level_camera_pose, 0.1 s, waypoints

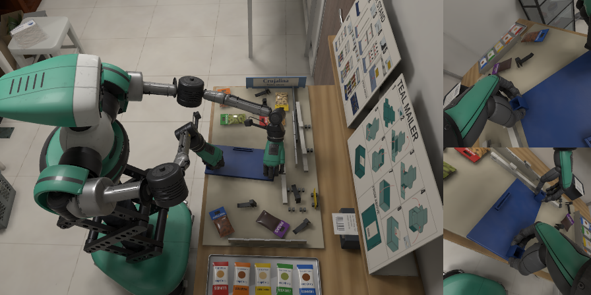R -135 1233 793, -20 98 4, 96 21 -17, 21, tips 15 28 124, 24 64 126, 5 64 125, -10 40 59, -21 40 53. L 87 1232 752, 0 100 1, 17 -1 99, 20, tips 15 -30 124, 21 -65 125, 4 -65 126, -12 -58 122, -28 -59 110. Base. Camera 2079, -6 82 57, 100 7 0
R466808448480598504596521483021t500500500i500500500m500500500r500500500l500500500 L522808438500600501517499599020t500500500i500500500m500500500r500500500l500500500 B500500500

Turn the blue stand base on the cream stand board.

R466806448479598504596521483006t504531487i497481493m500485494r499501498 L522805438500600501516499599006t503471488i499519494m500512496r500499500
